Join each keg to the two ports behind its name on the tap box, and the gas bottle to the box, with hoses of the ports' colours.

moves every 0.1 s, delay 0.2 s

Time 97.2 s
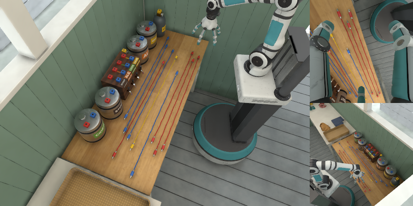C559 R587760538500600500490500400158t500410647i585472647m553573647r447573647l415472647e649648475

hold
Ri502499499l498499499
Ri510497495l490497495
Ri519494489l481494489
Ri518494489l482494489
Ri516495489l484495489
Ri512496490l488496490
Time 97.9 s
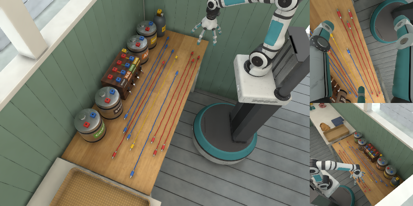C559 R587760538500600500490500400158t500410647i601467639m553573647r447573647l399467639e649648475

Ri507498494l493498494
Ri505499496l495499496
hold
B503501498
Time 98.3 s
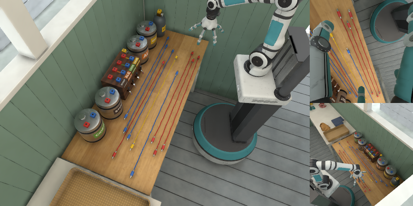C559 R587760538500600500490500400158t500410647i611464630m553573647r447573647l389464630e649648475

B510503493
R499500500 B520506485
B530508478
B539510472
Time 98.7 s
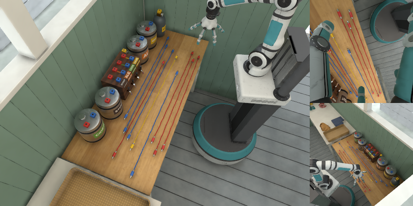C559 R586760539500600500489500401158t500410647i613464629m553573647r447573647l387464629e647648475

R498500500 B546512467
B551513462
B554514460
B555514460
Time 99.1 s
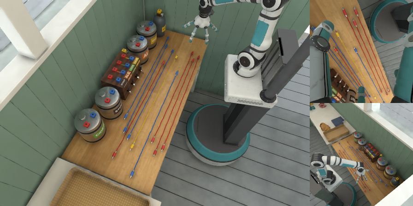C559 R574760543500600500480500402158t500410647i613464629m553573647r447573647l387464629e632648474

B553513461
B550512462
B545512466
B539511471
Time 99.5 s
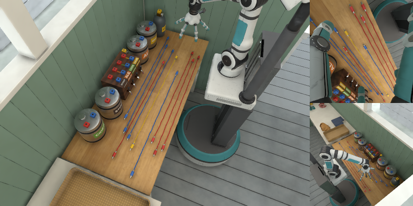C559 R558760552500600500468500405158t500410647i613464629m553573647r447573647l387464629e605648476

B531508478
B521505484
B510503492
hold
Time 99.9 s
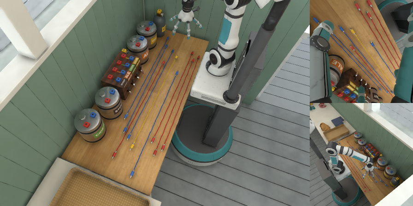C559 R550760557500600500461500408158t500410647i613464629m553573647r447573647l387464629e593648478

hold
hold
hold
hold
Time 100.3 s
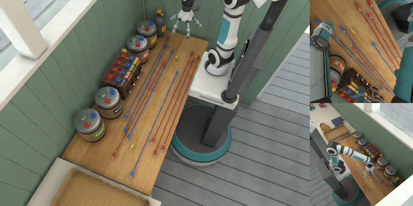C559 R551760558500600500461500408158t500410647i613464629m553573647r447573647l387464629e591648478

hold
hold
R500500499
R495501492500502500500t500504500m498497500r502497500
R488503483500505500500t500507500m496494500r504494500
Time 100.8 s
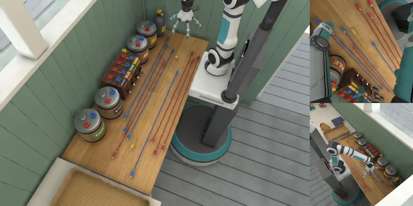C559 R550760558500600500461500408158t500410647i613464629m553573647r447573647l387464629e591648479

R477506469501510501500t500510500m494492500r506492500
R466509457502513502500t500511500m494492500r506492500
R459512446501515502500t500509500m494491500r506491500
R455513441500516502500t500507500m494491500r506491500
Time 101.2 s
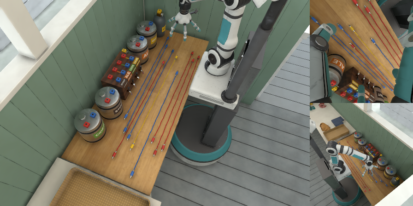C559 R543762548500600501451501413146t500419647i613464629m548566647r452566647l387464629e592647474

R454513440500516503500t500505500m494491500r506491500
R454513439499516503500t500505500m493491500r507491500
R453513439499517504500t500506500m493491500r507491500
R453514439498517504500t500507500m493491500r507491500
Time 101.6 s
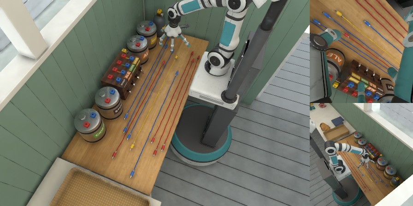C559 R523768524498600503433501426123t500428647i613464629m540555647r460555647l387464629e592647473

R453513439497517504500t500508500m493491500r507491500
R453513439497518504500t500508500m493491500r507491500
R453513439497520504500t500508500m493491500r507491500
R453513439496522504500t500508500m493490500r507490500
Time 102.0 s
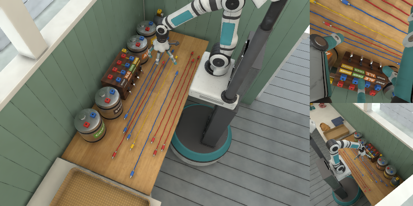C559 R506773501495600503418497443103t500435647i613464629m533546647r467546647l387464629e585648475

R453513439495523504500t500509500m493490500r507490500
R453513439494524503500t500510500m493490500r507490500
R454513439494526503500t500510500m493490500r507490500
R453513440494527503500t500511500m493490500r507490500
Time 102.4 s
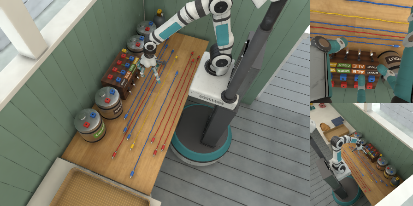C559 R485779475491600502405491471078t500445647i613464629m525535647r475535647l387464629e569651473

R454512440494528503500t500511499m493490499r507490499
R455512442494528503500t500512499m496495499r504495499
R462510451494524502500t500511500m496495500r504495500
R471508463495518501500t500511500
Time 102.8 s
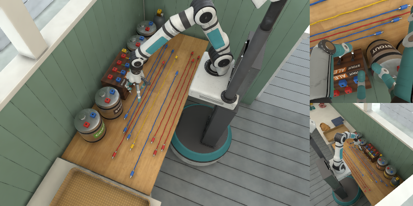C559 R463785446487599499402488516048t500460647i613464629m516523647r484523647l387464629e548661462

R485503480496511501500t500511500m498497500r502497500
R495500493t500505498i499500501m497495498r503495498l501500501
Rt500515492i495501504m491487492r509487492l505501504
Rt500501500i500499500m500499500r499500500l500499500
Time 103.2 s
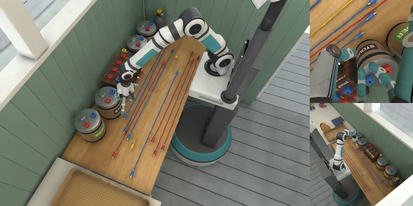C559 R452788433486599497408488538034t500472647i613464629m514519647r486519647l387464629e541666457

Rt500501500i500499500m499499499r501499499l500499500
Rt500507497i497501502m496495497r504495497l503501502
R502499502t500497502i501500499m503504502r498504502l499500499
R502498502t500497502i501500499m502503502r498503502l499500499
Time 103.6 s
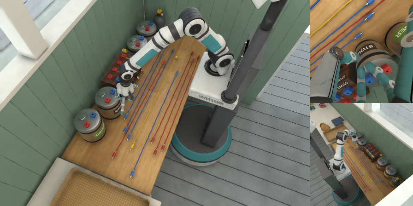C559 R452788433485599496408488538022t500478644i612463630m511514644r489515644l388463630e541666458

Rt500494505m505507504r495507504
Rt500498502
Rt500500501
hold
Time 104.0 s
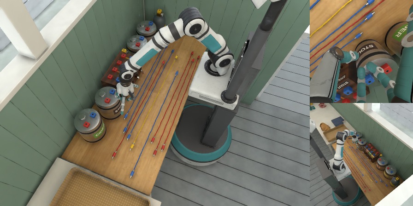C559 R452788433485599496408488538026t500477646i612463630m512516646r488516646l388463630e541666458

R502501501
R502507501e500509499
R502516501e500518499
R501523500e499524499
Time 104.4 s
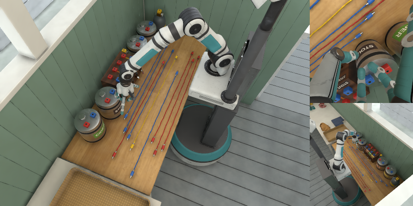C559 R452789433485599496408488538029t500477647i612463630m513518647r487518647l388463630e541667458

R501526500e497525498
R501525500e498524499
R501521501e499522499
R501518501e500521499
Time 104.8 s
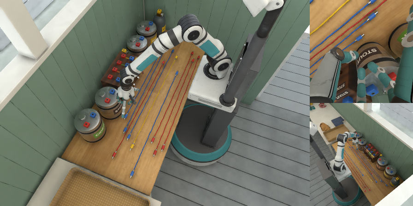C559 R452799433485599496408488538029t500477647i612463630m513518647r487518647l388463630e541675458

R501515501e502520500
R502509500e503515500
hold
hold
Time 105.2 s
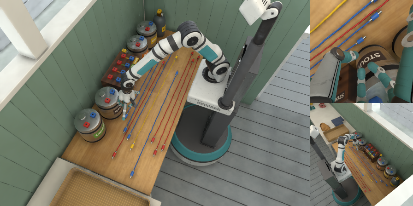C559 R452807433485599496408488538029t500477647i612463630m513518647r487518647l388463630e541684458

R501499501
hold
hold
R502508500
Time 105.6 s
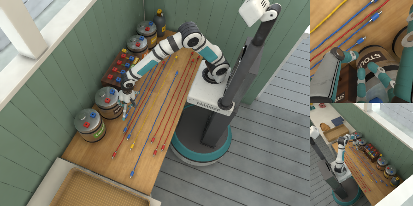C559 R452807433485599496408488538029t500477647i612463630m513518647r487518647l388463630e542685458

R503522500
R504534500
R504539500500500501500
R504529500
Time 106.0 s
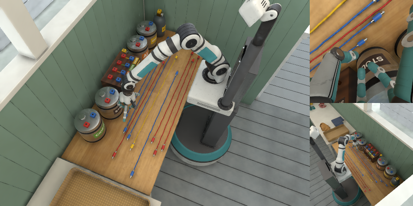C559 R453816433485599496408488538029t500477647i612463630m513518647r487518647l388463630e538688457

R503513501
hold
hold
hold
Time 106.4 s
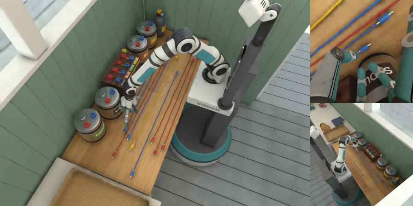C559 R454824433485599496409487538029t500477647i612463630m513518647r487518647l388463630e535691456

hold
Rt500494500i500500499m504505500r494509500l500500499
Ri490504508r492511501l510504508
Ri480507514r487518505l520507514
Ri480507513r486518504l520507513
Ri479507512r486519503l521507512
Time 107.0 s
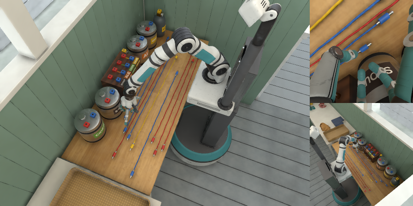C559 R454824433485599496409487538041t500472647i608465633m516522646r482526647l392465633e535691456

Ri478507509r487517500l522507509
Ri478507508r488517499l522507508
Ri477507506r489515497l523507506
Ri477507504r490514496l523507504
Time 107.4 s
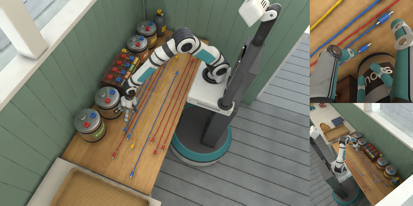C559 R454824433485599496409487538061t500471647i582474648m517523647r466547651l418474648e535691456

Ri477507502r493510496l523507502
Ri477507500l523507500
Ri477507498r498503499l523507498
R502499500500498500500i480507497l520507497
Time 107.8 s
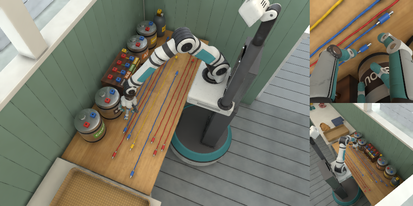C559 R454824433485599496409487538073t500471647i558481653m517523647r455561648l442481653e535691456

R508497500500491496500i485505496l515505496
R516495501499483492500i489504496l511504496
R522493501499475489500
R525492500498470487500i496501498l504501498
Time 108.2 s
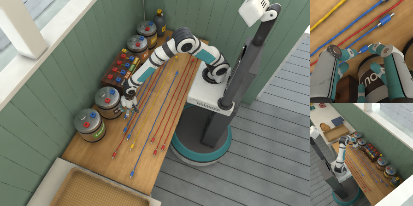C559 R455824433487599495406489533075t500471647i534489650m517523647r453564647l466489650e535691456

R526492500498468486500
R524495500498470487500
R512509502499481491500
R497523504500492496500
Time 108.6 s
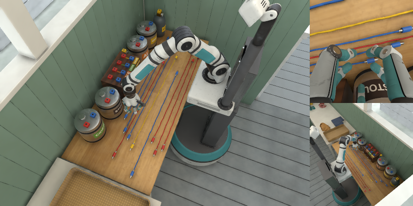C559 R465821433508599492400507493075t500471647i527491647m517523647r453564647l473491647e535691457

R491530506
R492528505
R496524503
R500521501
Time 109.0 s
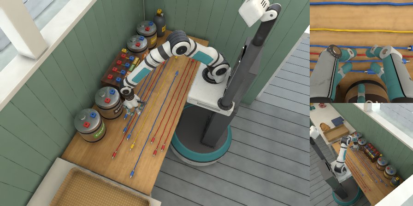C559 R466829434518598493404515475075t500471647i527491647m517523647r453564647l473491647e528698456

R501518500
R501515500
R501509501
hold
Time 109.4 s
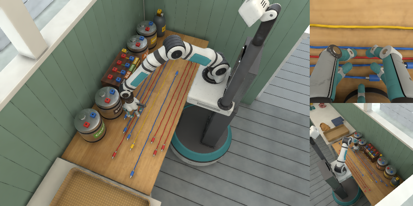C559 R465839435517598493404515476075t500471647i527491647m517523647r453564647l473491647e523705455

hold
hold
hold
R506499498
R511499496
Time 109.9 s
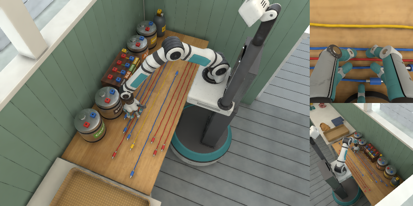C559 R465841435517598493404515476075t500471647i527491647m517523647r453564647l473491647e523705455

R515499494
R517499494
R518499494
R518499494
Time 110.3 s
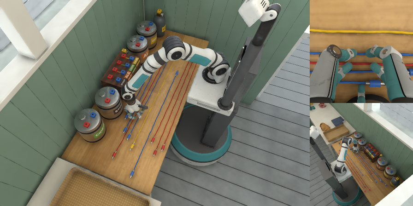C559 R468841433517598493404515476075t500471647i527491647m517523647r453564647l473491647e524704454

R518498494
R517497494
R508492497
R499484501
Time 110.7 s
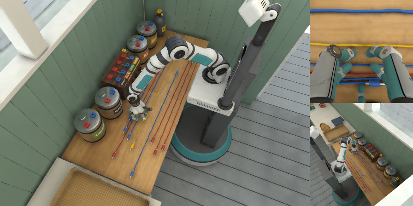C559 R476841430517598493404515476075t500471647i527491647m517523647r453564647l473491647e528699452

R497471502
R500460501
R502457500
R502462501
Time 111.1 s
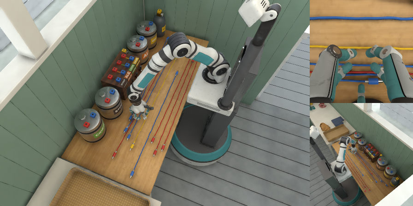C559 R476832430517598493404515476075t500471647i527491647m517523647r453565647l473491647e533693454

R501477501
hold
R500499500
hold
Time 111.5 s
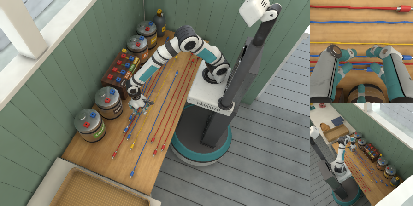C559 R477820430517598493404515476075t500471647i527491647m517523647r453565647l473491647e538689456

Rt500506500i510497500m496495500r506492500l490497500
Rr514481503
Rr513482502
Rr511485502
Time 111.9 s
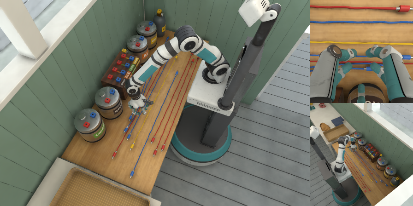C559 R476820430517598493404515476073t500472647i528491647m517522647r454563647l472490647e538689455

Rt500501500r510486501
Rr510487501
Rr509487500
Rr510487499
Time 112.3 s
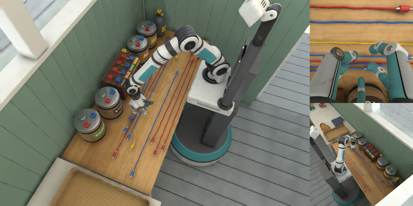C559 R476820430517598493404515476050t500477647i537488647m513518647r468543649l463488647e538689455

Rr510487498
Rr510487497
Rr507490498
hold
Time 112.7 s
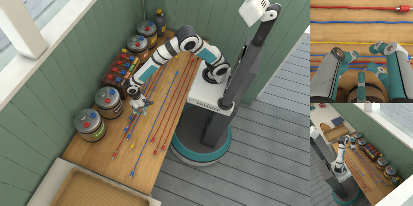C559 R476820430517598493404515476037t500478647i537488647m513518647r480528649l463488647e538689455

hold
R493501501501510503500
R483504502502520506500
R476506503504527509500
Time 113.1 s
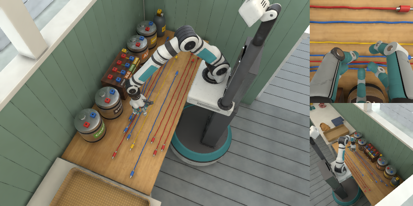C559 R476820430517598493404515476029t500478647i537488647m513518647r487519647l463488647e538689455

R472507503505531511500
R472506502504532511500
R476505502503528509500
R486503502502517506500
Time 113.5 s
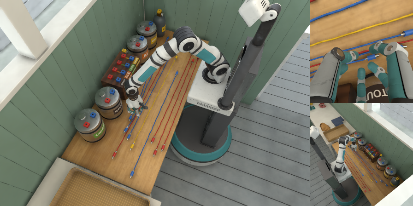C559 R465823431501600495402502518029t500478647i537488647m513518647r487518647l463488647e536691455

hold
R501498500500501501500
hold
R501501501i531490503l469490503
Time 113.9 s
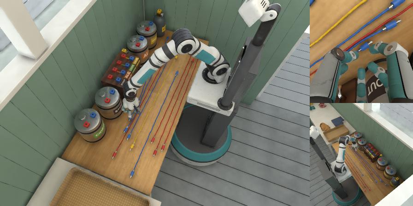C559 R459824431494600498408495538029t500478647i537488647m513518647r487518647l463488647e535692454

R497511500498499501500i569478488l431478488
R494522499497498502500i565479486l435479486
R493529499496498503500i543486483l457486483
R494530499496499502500
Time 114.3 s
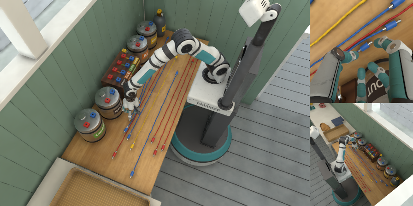C559 R459826431493600497408495538029t500478647i564479651m513518647r487518647l436479651e534693454

R497526500i510497491l490497492
R499521500i508498494l492498494
R499513501500500501500i505498496l494498495
R497507502
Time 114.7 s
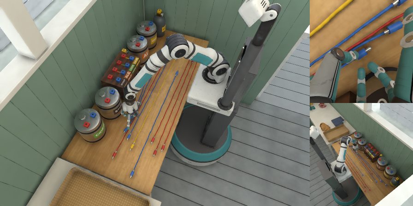C559 R456840430491599493407495537029t500478647i608465632m513518647r487518647l391465633e526701453

R495503503i500499500
R496502503
R498503502
R500504501
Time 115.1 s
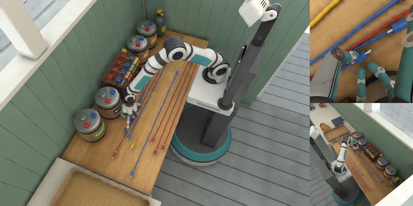C559 R454843431491599493407494537029t500478647i612463629m513518647r487518647l387463629e525703453

Ri500501500
R501500500
hold
Ri503499497
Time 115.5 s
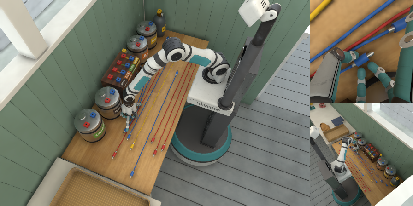C559 R453845431491599493407494537029t500478647i612463630m513518647r487518647l387463629e524705453

Rt500499500
hold
R501500501i502499498
R501501501
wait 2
Rt500502500m498497500r502496499
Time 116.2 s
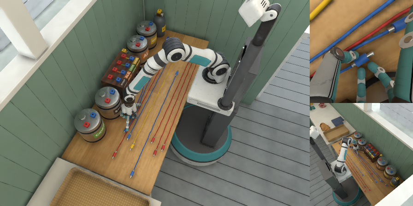C559 R453845431491599493407494537029t500478646i613463629m513518647r487518647l387463629e523705453

Rt500504500m497496500r503495499
Rm497496500
Rt500504500m497496500r503496500
Rt500504501m497496500
Rt500499501m498497500r503497501
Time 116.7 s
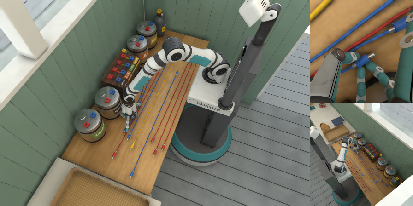C559 R453845431491599493407494537020t500481646i613463629m511515647r489514646l387463629e523705453

Rt500505497i499500500m496494496r504496497l501500501
Rt500520487i497501503m488484487r511485488l504501504
Rt500532475i495502505m482476478r516477478l506502505
Rt500535472i494502505m481474475r518474476l506502506
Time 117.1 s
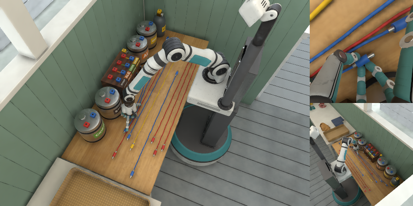C559 R453845431491599493407494537015t500482646i612464630m509512647r492512647l387463629e523705453

R501500500i493502506r517475477l506502506
Rt500533473i494502505m483474477
Ri494502505
Rl509503507
